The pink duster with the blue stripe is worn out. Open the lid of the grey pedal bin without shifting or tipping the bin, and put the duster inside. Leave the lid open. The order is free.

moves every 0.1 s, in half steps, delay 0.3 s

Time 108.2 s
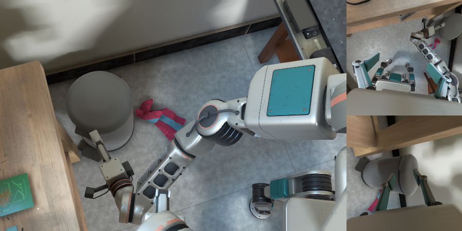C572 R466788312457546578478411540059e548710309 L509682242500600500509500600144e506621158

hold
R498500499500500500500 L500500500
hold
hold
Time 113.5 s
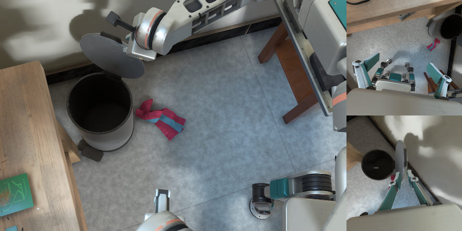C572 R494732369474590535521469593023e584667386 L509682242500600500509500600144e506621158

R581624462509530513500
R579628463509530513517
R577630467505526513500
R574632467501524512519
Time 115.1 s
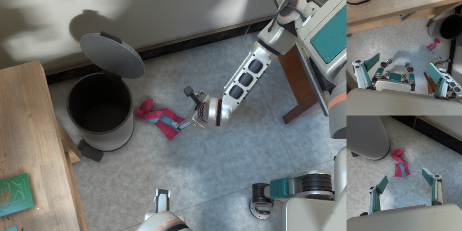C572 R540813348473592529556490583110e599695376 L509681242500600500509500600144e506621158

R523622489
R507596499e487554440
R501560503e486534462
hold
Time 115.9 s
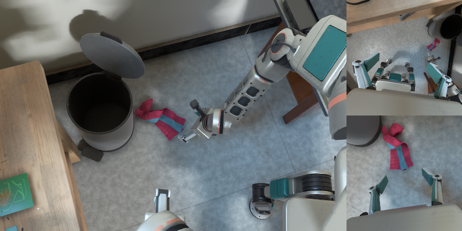C572 R548846344473594520558499582110e598712360 L509682242500600500509500600144e506621158

R501502498e514506494 Le503488499
R573534451497484487500e587540460 L502506501e518440500
R627560382491466478500e653574406 L500508500e530404502
R610560345487462480500e683592356 Le538394505
R484504479498498504500e641570369 L498500499e531420504
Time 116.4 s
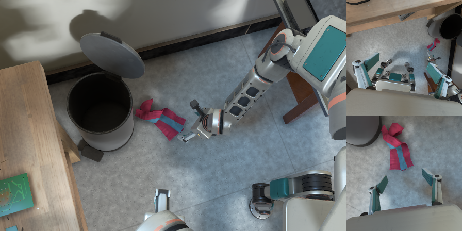C572 R548846344473594520557499582110e599712360 L509682242500600500509500600144e506621158

R406458601508528520500e579536416 Le519454503
R403450646513534520500e532510467 L500498500
R453470595
hold
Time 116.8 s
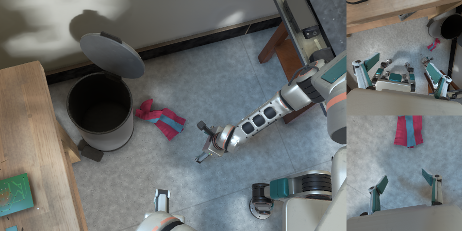C572 R557852328477596513547500588110e620723344 L509683242500600500509500600144e511607159

hold
R484518510
R476540513
R467560517501500503500
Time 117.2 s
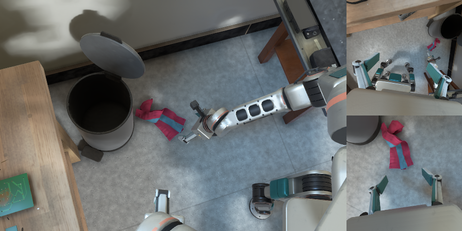C572 R548847344473594520557499582110e624725340 L509683242500600500509500600144e512605159

R466568519
R466568519
R471564517
R475556514502500501500
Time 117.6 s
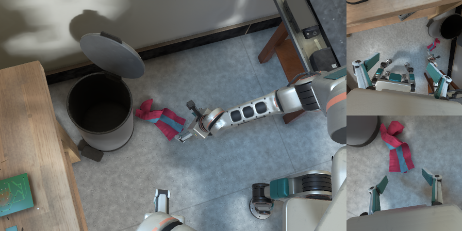C572 R545853346472594520557500582110e619727337 L509682242500600500509500600144e512605159

R480550513
R483544512
R487536509
hold
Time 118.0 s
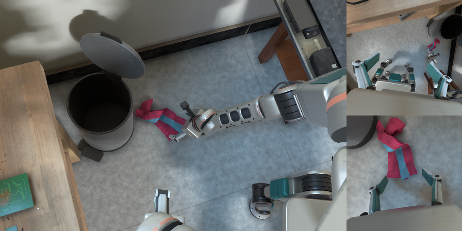C572 R540863349471594520557500582110e605730331 L509682242500600500509500600144e512605159

R496510503500500500500
hold
R499502502500500500460
R502502501500500500460
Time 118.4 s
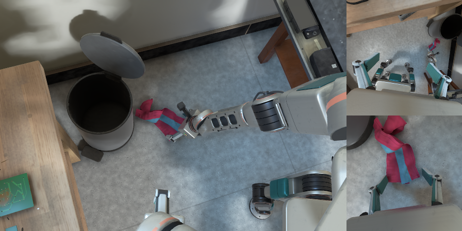C572 R538868350471593521557500582110e589730323 L509682242500600500509500600144e512605159

R501500498500500500460
R500500500500502500460
R500500500500502500460
R500500500500500500460
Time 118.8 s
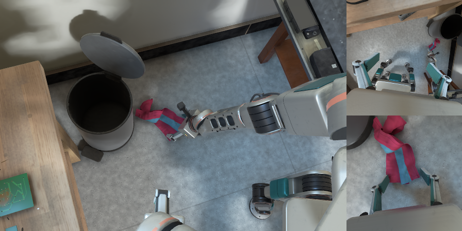C572 R538869350470593521557500582090e585729322 L509682242500600500509500600144e512605159

R500500500500500500460
R500500500500500500490
R500500500500500500490
R500500500500500500490
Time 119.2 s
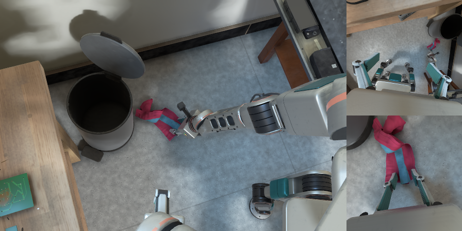C572 R538869350471593521558500582034e585729321 L509682242500600500509500600144e512605159

R500500500500500500490
R502500501500500500491
R502500501500500500491
hold
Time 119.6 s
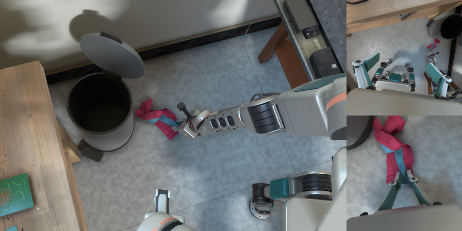C572 R538869350471593521558500582017e586729322 L509682242500600500509500600144e512605159

R500500500500500500495
hold
hold
hold
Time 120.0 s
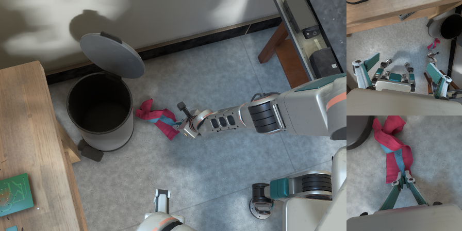C572 R538869350471593521558500582004e586730322 L509682242500600500509500600144e512605159

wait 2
R500490500
R501476498
R503466499
R501458498
R501446498
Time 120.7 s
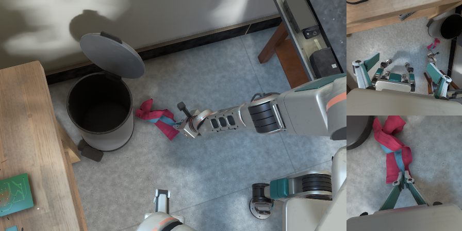C572 R538868350471593521558500582003e587730322 L509682242500600500509500600144e512605159

R499426497499498502500e592482561
R498404495499496502500e600474569
R495380493501494503500e599464576
R493366492501494503500
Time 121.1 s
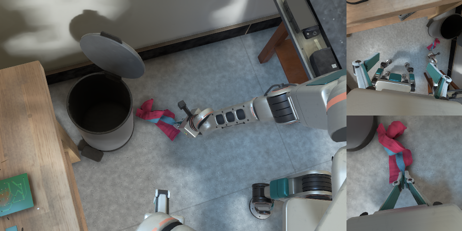C572 R538863350471593521558500582003e601730330 L509682242500600500509500600144e512605159

R488356492501492503500
R487352491499490502500
R484350492499490502500
R484350492498488499500e539444570
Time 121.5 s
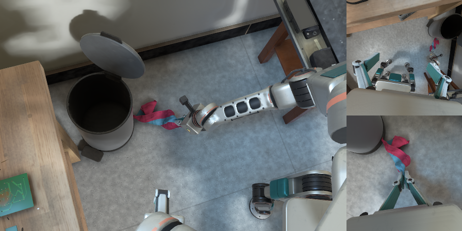C572 R538846349470593521556500583003e617725341 L509682242500600500509500600144e512605159

R482350491498488499500e525444571
R481350493499488497500e514442571
R479352492499488497500e507442568
R479352492499488497500e499440566
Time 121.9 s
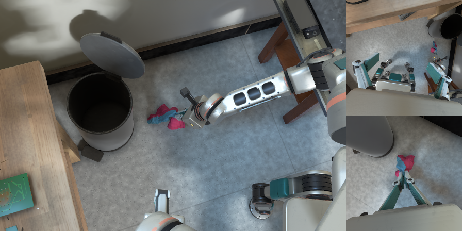C572 R536823348468593519552501585003e627717351 L509682242500600500509500600144e512605159

R479350494498486499500
R479352494498486499500
R477352493498486499500
R474352494498488499500
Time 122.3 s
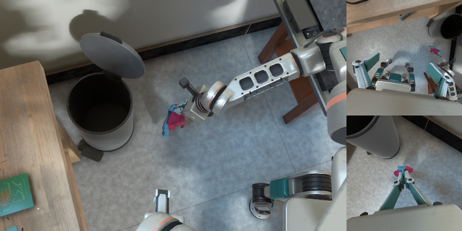C572 R533800347468593516546501589003e629708362 L509682242500600500509500600144e512605159

R471352495499488502500
R471352495497488505500
R469354496498488508500
R465354494497488510500
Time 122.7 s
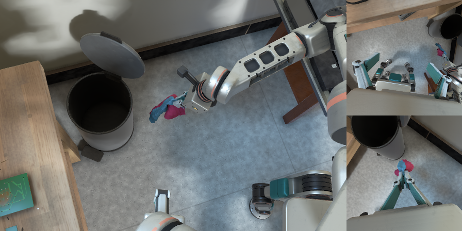C572 R530776346467593513540501592003e627698372 L509682242500600500509500600144e512605159

R458356495498488513500
R450358493498488517500
R440362495499490520500
R428368496500490522500
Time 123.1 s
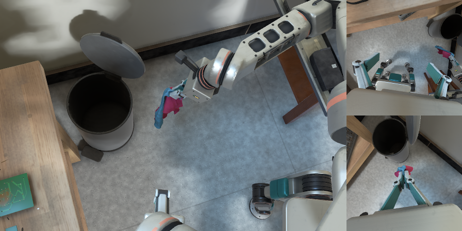C572 R525753345463592510534503594002e623687380 L509682242500600500509500600144e512605159

R409384500500490522500e447480512
R391400500501490521500e432508502
R374430502500490518500e417546483
R362456503499490515500e402568467
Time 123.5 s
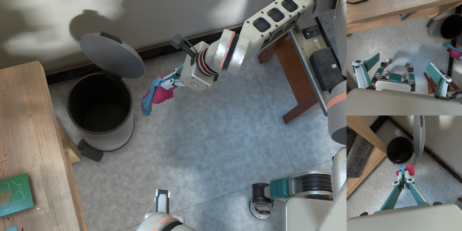C572 R517732344454588507528507596002e617676386 L509682242500600500509500600144e512605159

R355484504500490513500e398582454
R357506505e396582444
R376520503501494507500
R401524502
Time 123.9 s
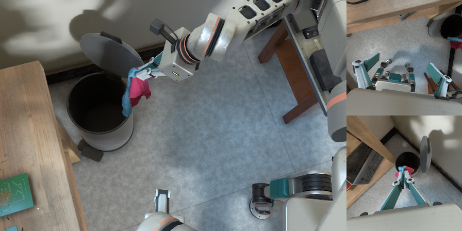C572 R499719345445584505522509597002e605680385 L509682242500600500509500600144e512605159

R437518500
R466512501
hold
hold
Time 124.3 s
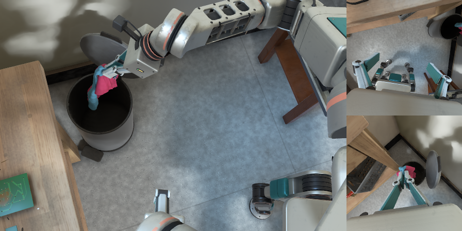C572 R479720345442582503518510598002e590691377 L509682242500600500509500600144e512605159

hold
hold
R500500500
hold
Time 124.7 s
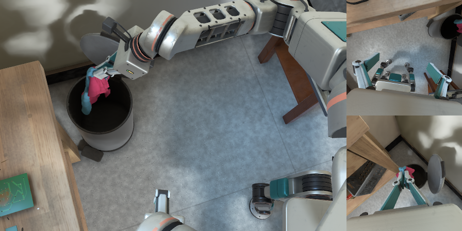C572 R474721345441581503518510598002e587693375 L509682242500600500509500600144e512605159

hold
hold
hold
hold
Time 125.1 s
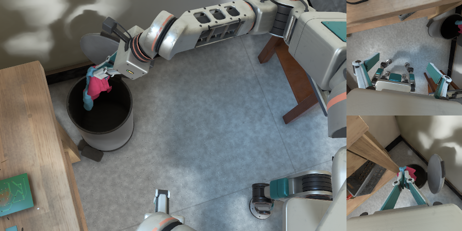C572 R474722345441581503518510598002e587693375 L509682242500600500509500600144e512605159

hold
hold
hold
hold
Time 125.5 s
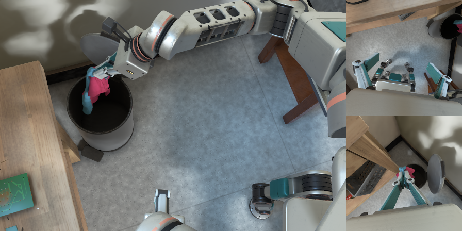C572 R474722345441581503518509598002e587693375 L509682242500600500509500600144e512605159

hold
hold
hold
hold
